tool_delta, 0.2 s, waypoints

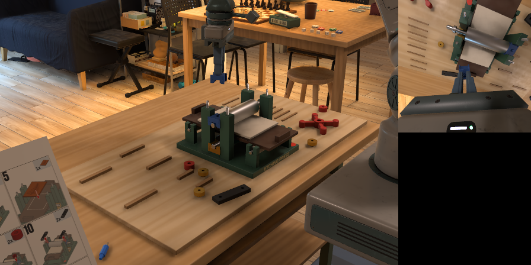R 46 412 1276, -1 100 0, -32 0 -95, 7. Base. Camera 615, -1 42 91, 100 2 0

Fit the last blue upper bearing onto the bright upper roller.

R563500484499500529493 B500500500
